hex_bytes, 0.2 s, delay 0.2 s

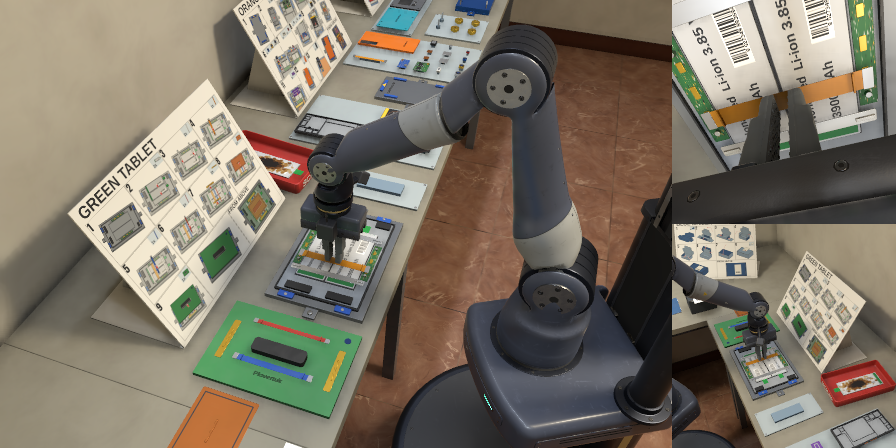R -4 858 843, 1 100 0, 94 -1 -34, 10. Camera 1673, 0 68 73, 100 0 0

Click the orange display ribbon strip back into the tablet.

7FD802845800800800E86
